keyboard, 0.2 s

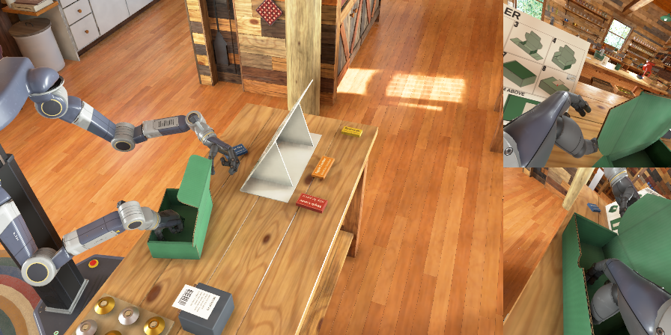R -377 1152 985, 1 100 -1, 63 0 78, 46, tips 16 16 124, 24 77 125, 7 78 125, -10 40 66, -22 39 60. L -196 1042 1172, -6 49 -87, -99 6 10, 51, tips 14 -14 124, 24 -80 125, 6 -80 125, -10 -40 66, -21 -39 60. Base. Camera 1169, -6 66 75, 100 9 0

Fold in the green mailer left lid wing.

R> x1 middle -1 -1 1 L> a15 r7
